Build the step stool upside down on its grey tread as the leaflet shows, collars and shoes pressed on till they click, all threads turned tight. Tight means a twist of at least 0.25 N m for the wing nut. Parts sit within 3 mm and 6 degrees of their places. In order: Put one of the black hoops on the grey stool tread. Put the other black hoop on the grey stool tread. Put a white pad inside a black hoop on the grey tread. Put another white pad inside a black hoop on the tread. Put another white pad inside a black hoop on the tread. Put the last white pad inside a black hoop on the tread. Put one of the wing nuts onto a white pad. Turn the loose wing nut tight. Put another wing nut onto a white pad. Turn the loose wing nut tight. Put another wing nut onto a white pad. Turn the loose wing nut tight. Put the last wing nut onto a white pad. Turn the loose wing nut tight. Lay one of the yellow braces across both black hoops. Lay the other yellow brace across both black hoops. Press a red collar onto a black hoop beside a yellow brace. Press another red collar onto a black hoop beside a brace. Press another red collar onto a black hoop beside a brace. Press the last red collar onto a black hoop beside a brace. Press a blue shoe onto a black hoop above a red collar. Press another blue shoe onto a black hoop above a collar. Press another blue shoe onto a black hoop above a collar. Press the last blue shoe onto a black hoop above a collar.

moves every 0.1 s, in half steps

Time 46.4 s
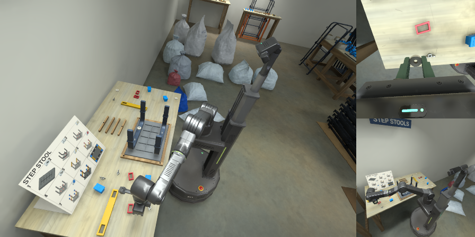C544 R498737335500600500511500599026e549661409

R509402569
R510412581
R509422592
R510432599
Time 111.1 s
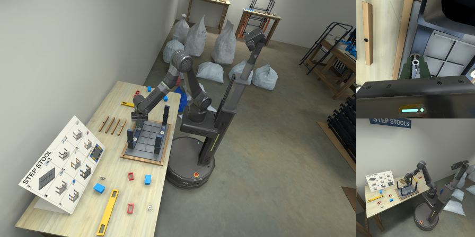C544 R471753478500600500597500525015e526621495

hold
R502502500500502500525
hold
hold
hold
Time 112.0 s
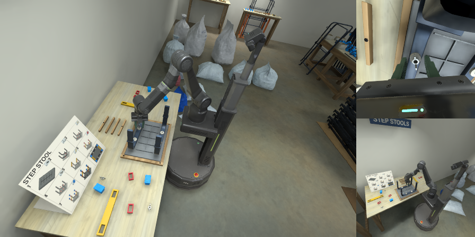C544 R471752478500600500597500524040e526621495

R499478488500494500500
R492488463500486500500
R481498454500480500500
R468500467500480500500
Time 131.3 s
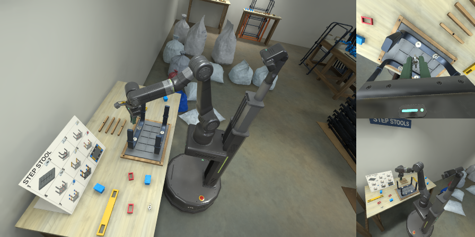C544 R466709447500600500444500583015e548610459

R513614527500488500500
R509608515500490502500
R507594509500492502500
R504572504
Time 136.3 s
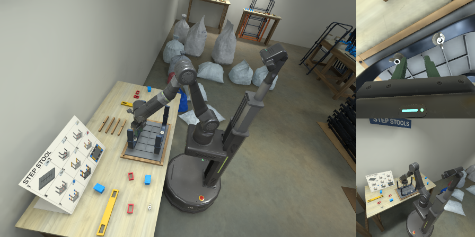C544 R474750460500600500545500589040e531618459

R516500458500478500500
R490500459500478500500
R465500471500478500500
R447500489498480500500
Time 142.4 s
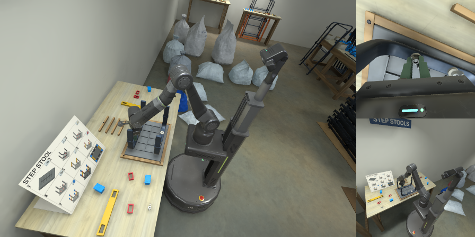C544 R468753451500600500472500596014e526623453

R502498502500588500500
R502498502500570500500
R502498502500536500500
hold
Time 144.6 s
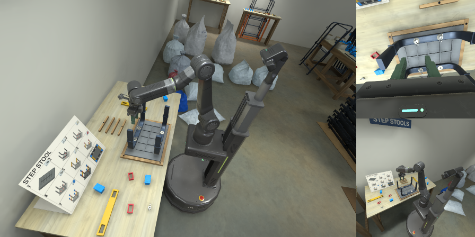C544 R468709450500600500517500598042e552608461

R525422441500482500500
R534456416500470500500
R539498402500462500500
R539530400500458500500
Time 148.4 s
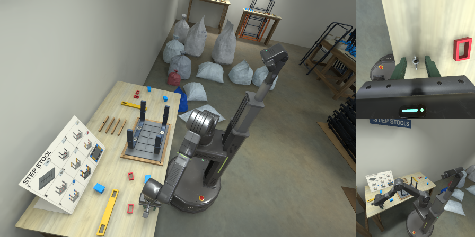C544 R508766345500600500400500506042e551643397

R500500500500500500460
R500500500500500500466
R502498502
hold
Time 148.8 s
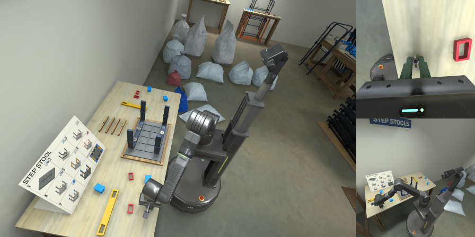C544 R508766345500600500400500506015e551643397

R500486502
R500462502
R501430506500504500500
R501402512500508500500
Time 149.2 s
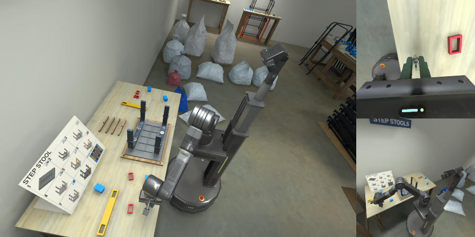C544 R508755346500600500400500508015e553639400

R502386524500510500500
R502384538500512500500
R501390554500516500500
R502400568500518500500
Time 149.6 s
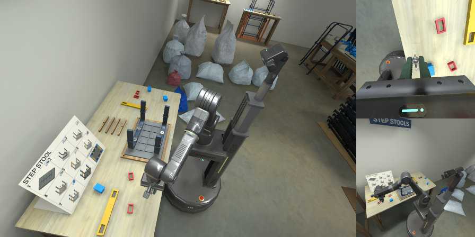C544 R509731355500600499402500518015e558624414

R504408580500522500500
R505418590502526500500
R503428598502528500500
R504436604502532500500
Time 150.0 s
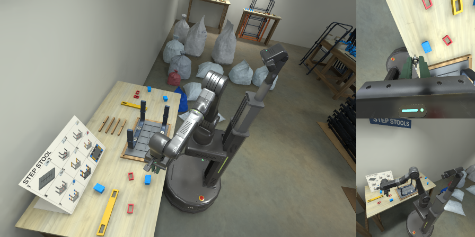C544 R509715372500600500406500534015e564612432

R504444610500534500500
R505452612500536500500
R505458616502538500500
R503464618502540500500
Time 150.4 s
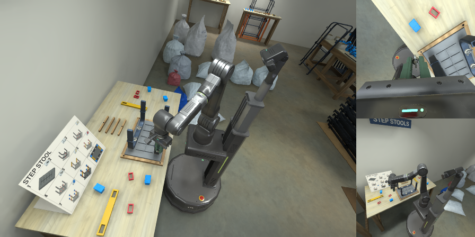C544 R510704399500600500421500562015e572604452

R503470618502540500500
R503474620502540500500
R504478622500540500500
R504484622500540500500
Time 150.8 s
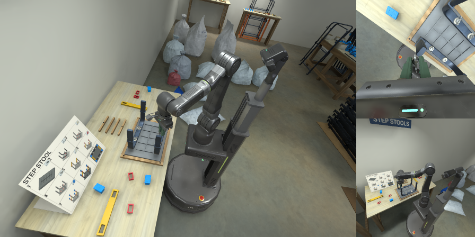C544 R511698425500600499443501582015e582601468

R504494622502540500500
R504506622502538500500
R503520620502536500500
R503534616502534500500
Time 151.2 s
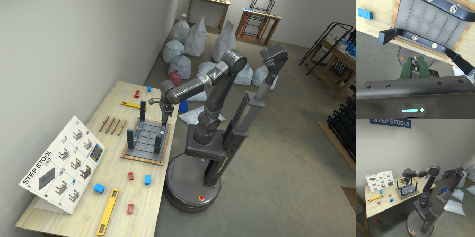C544 R512701451500600499468501595015e591601475

R502554606502530500500
R501574594502524500500
R501594576502520500500
R499606556502516502500
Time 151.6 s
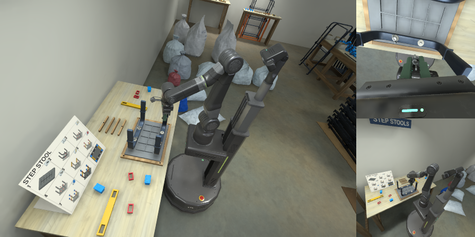C544 R513718470501600499486501599015e586601473

R499608536502512502500
R500600520502508500500
R501580510500506500500
R500554504
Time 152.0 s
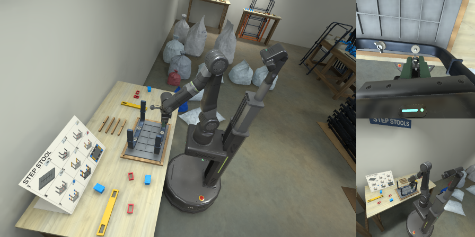C544 R513737474501600500492500600015e567603469

R500530502500502502500
hold
R500502500
hold
hold
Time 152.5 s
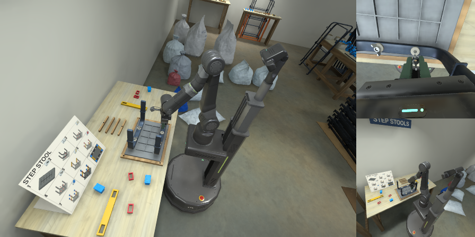C544 R513740474500600500492500600015e563604468

hold
hold
R500500498
hold
R500500500
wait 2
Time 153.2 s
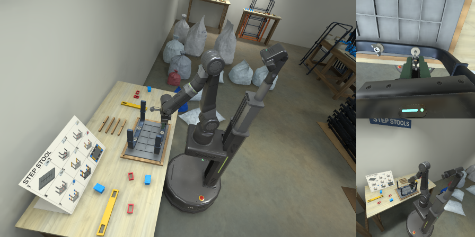C544 R513740474500600500492500600015e563604468

R502520500
R502542500
R500548500
R502542500
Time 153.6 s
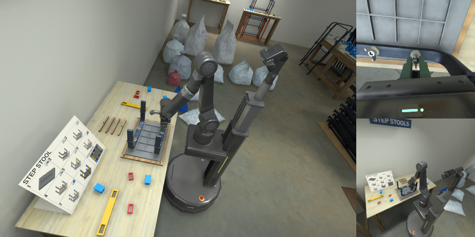C544 R513747474500600500492500600015e554607466

R502532500
R502522500
R502510500
hold
hold
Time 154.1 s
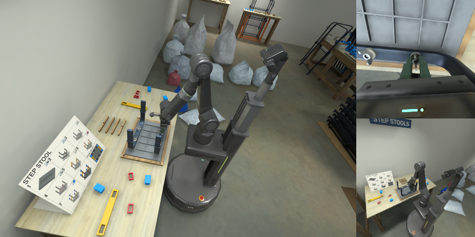C544 R513752474500600500492500600015e548609465

R500502500500538500500
R500502500500578500500
R500502500500592500500
R500502500500594500500
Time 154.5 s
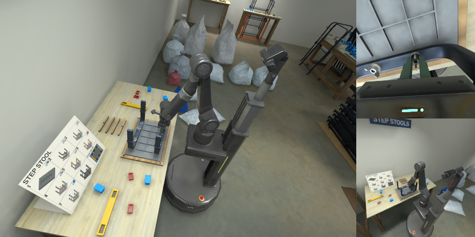C544 R513752474500600500536500593015e548609465

R500502500500594500500
R500502500500594500500
R500502500500594500500
R500502500500588500500
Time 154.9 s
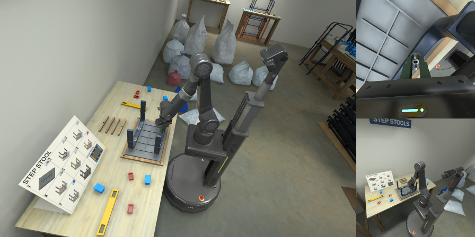C544 R513752474500600500588500548015e548609465

R500502500500556500500
hold
R500502500500504500500
hold
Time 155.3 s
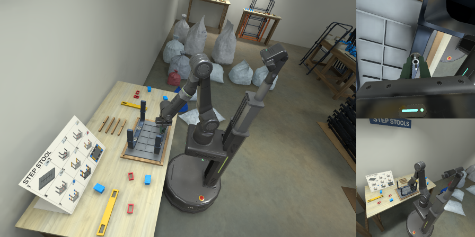C544 R513752474500600500597500525015e548609465

R500502500500500500525
hold
hold
hold
R502500502
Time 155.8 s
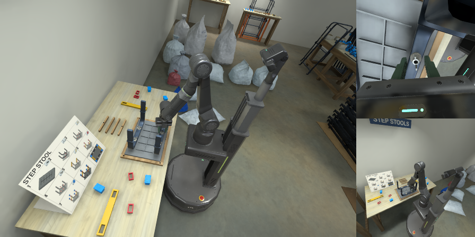C544 R513753474500600500597500525040e548609465

hold
R502496500
R500488500
R498480496
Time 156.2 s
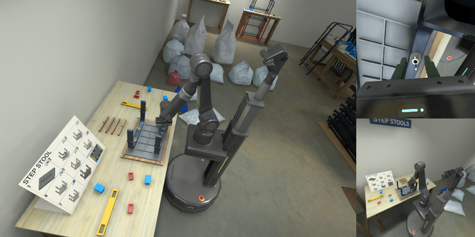C544 R513752474500600500597500525040e549608465

R494484474500492500500
R487494453500482500500
R474500456500478500500
R462500478500478500500
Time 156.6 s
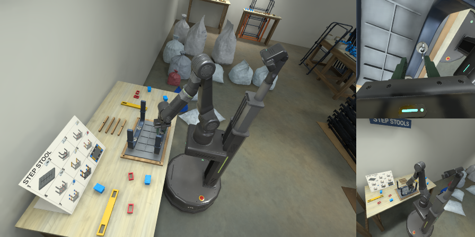C544 R510750466500600500594500535040e550608462

R456500506500480500500
R461500530498480500500
R480500546498478500500
R499500550500478502500
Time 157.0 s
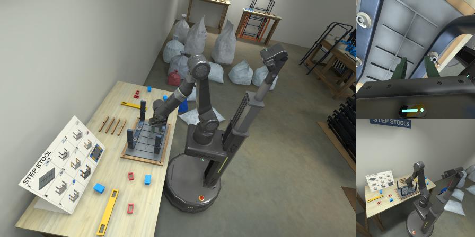C544 R502750471501600499587500550040e546610465

R524500536502478502500
R544500516500478500500
R553500491500480500500
R551500469502480500500
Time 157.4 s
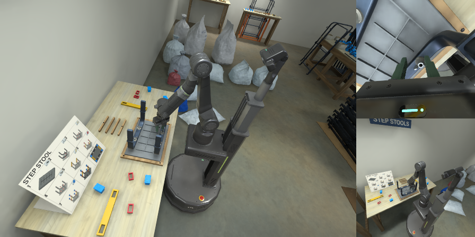C544 R509750475500600499578501563040e549608466

R535498450502478500500
R515500444500478500500
R486500457498480498500
R463500475498480498500
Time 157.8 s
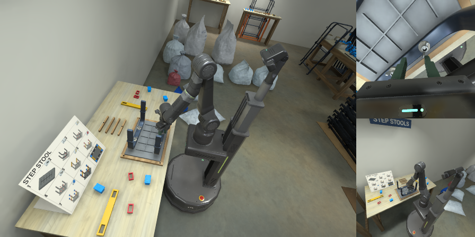C544 R513750465500600500567500574040e552608461

R452500501500480500500
R454500524500478500500
R470500541498478502500
R494500547500480500500
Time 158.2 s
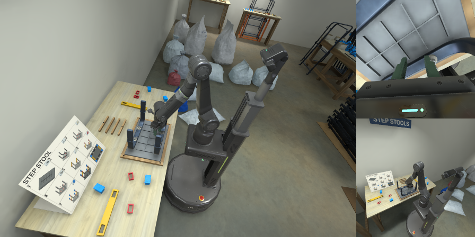C544 R504750468500600500554500584040e547610463

R524500538500480500500
R546500522500478500500
R558500498500478500500
R558498478502478500500
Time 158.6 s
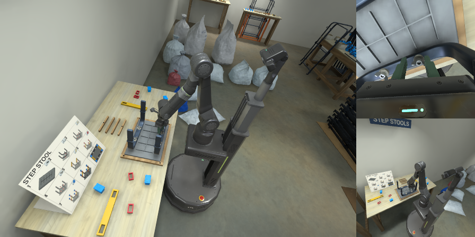C544 R511750473500600499540501592040e550608465

R543498462502480500500
R518500454500480500500
R488500459498480500500
R465500471498478500500
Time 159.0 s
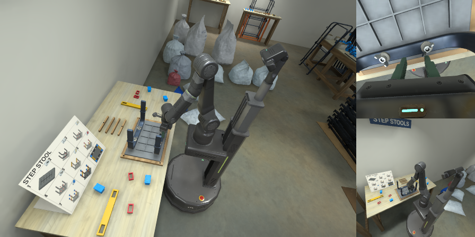C544 R516750464500600500525500597040e554607461

R451500493500478500500
R451500515500480500500
R465500533498480500500
R490500543500478500500
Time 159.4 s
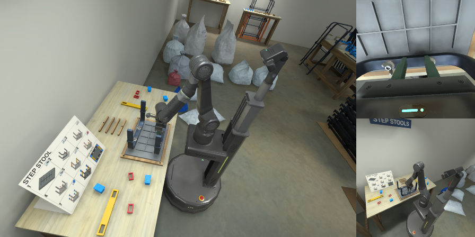C544 R507750466501600500509500600040e548609462

R522500542500478502500
R545500532500478500500
R559500512500480500500
R562500492502480500500
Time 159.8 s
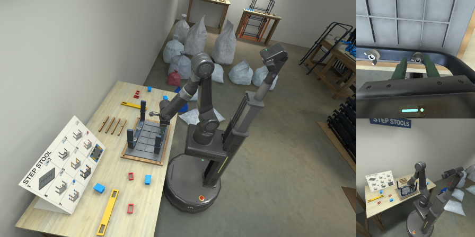C544 R514751472500600499493501600040e551608465

R547500471502478500500
R522500460500480500500
R490500459500480500500
R467500465500478500500
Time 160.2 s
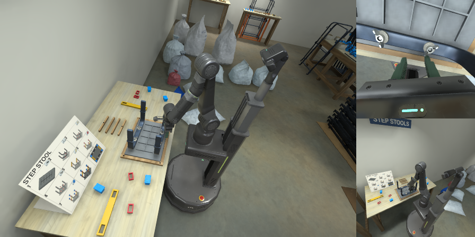C544 R519751465500600501477499597040e555607461

R452500484498478498500
R448500505498478500500
R464500528500480500500
R490500543500480500500
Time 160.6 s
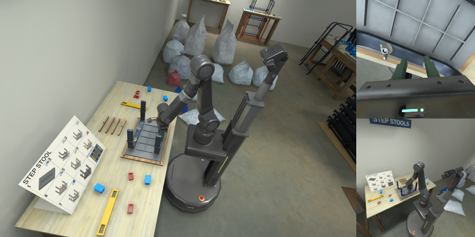C544 R510751465501600500462500592039e549609461

R518498542498478502500
R539500534500480502500
R525500526502488500500
R500502518
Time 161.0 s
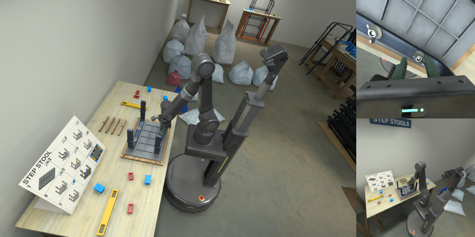C544 R514751473500600500450500586040e551608465

R491510509
R498516502
R500512500
hold
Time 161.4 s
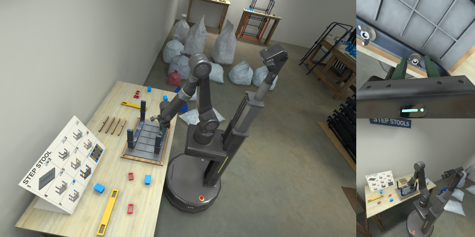C544 R513753474500600500450500586040e547609465

R502500500
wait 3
R500498500500500500460
hold
hold
R502500502
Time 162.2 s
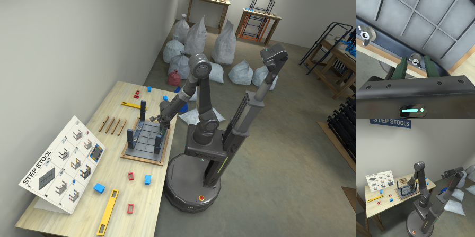C544 R513753474500600500450500586039e547609465

hold
hold
R500500500500520500500
R500500500500556500500
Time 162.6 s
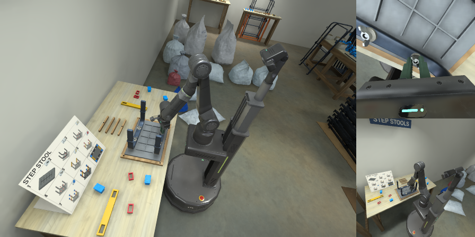C544 R513753474500600500455500589014e547609465

R500500500500580500500
R500500502500586500500
R500500502500588500500
R500500502500588500500
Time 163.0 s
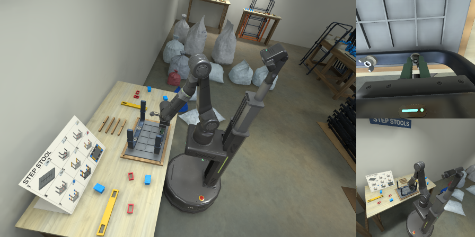C544 R513753474500600500516500599014e547609465

R500500500500588500500
R500500500502588500500
R500500500502570500500
R500500500500536502500
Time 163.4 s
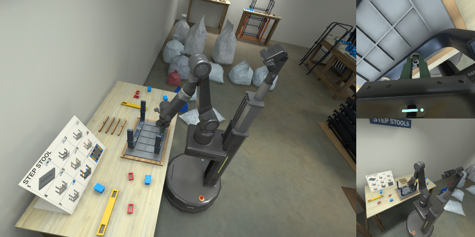C544 R513753474501600500565499576014e547609465

hold
hold
R500500500500502500540
R500500500500502500540
R500500500500502500540
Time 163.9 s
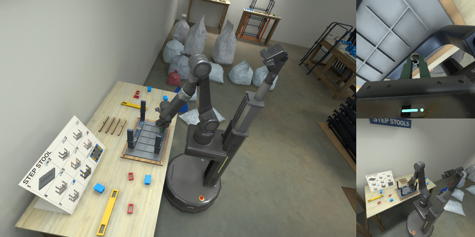C544 R513753474500600500571500571014e547609465

R500500500500502500540
R500500500500502500540
R502500502500502500519
hold
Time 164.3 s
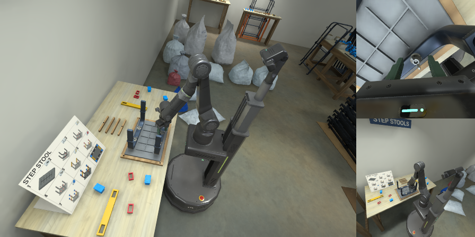C544 R513754474500600500572500570056e547609465

hold
R502494500
R502474500
R500448500
